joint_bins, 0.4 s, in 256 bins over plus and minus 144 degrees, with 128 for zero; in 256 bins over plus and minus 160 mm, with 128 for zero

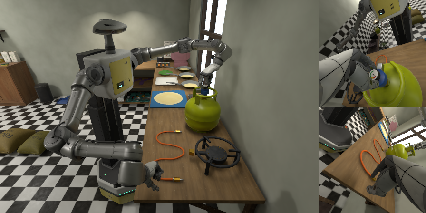R joints 24 62 -14 87 105 -82 -105, 596 -448 89, 38 13 -91, -32 95 0, 17, tips 15 27 134, 16 74 136, 7 47 80, -11 44 71. L joints 91 52 -74 74 136 -92 -83, 655 173 330, 0 0 -100, 61 80 0, 34, tips 14 -24 134, 25 -74 136, 6 -74 136, -11 -47 60. Torso joints 717. Base. Camera 816 -849 732, -38 79 -49, 90 43 -3

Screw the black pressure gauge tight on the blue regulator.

128 128 128 128 128 128 128 42 128 128 128 128 128 128 128 128 128 128 128 128 129 137 123 142 125 150 153 110 127 134 128 128 123 128 128 122 128 128 130 132 128 128 128 128
